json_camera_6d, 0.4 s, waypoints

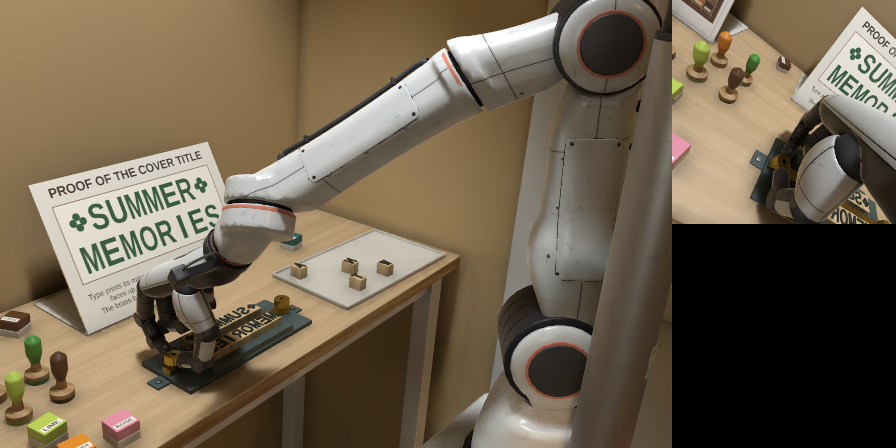R -222 192 977, -5 93 36, -79 -26 55, 8, tips 25 46 154, 25 86 156, 9 64 89, -14 60 79, -31 60 72. Base. Camera 571, 5 -93 -37
{"arm": {"position": [-0.222, 0.192, 0.977], "rotation": [-0.610, 0.259, -0.749, -0.791, -0.262, 0.553], "gripper": 0.008, "thumb": [0.025, 0.046, 0.154], "index": [0.025, 0.086, 0.156], "middle": [0.009, 0.064, 0.089], "ring": [-0.014, 0.060, 0.079], "little": [-0.031, 0.060, 0.072]}, "base": [0.000, 0.000, 0.000]}

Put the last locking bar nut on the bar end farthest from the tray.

{"arm": {"position": [-0.222, 0.194, 0.977], "rotation": [-0.609, 0.259, -0.750, -0.791, -0.263, 0.552], "gripper": 0.011, "thumb": [0.025, 0.042, 0.154], "index": [0.025, 0.088, 0.155], "middle": [0.009, 0.064, 0.089], "ring": [-0.014, 0.061, 0.079], "little": [-0.031, 0.060, 0.072]}, "base": [0.000, 0.000, 0.000]}
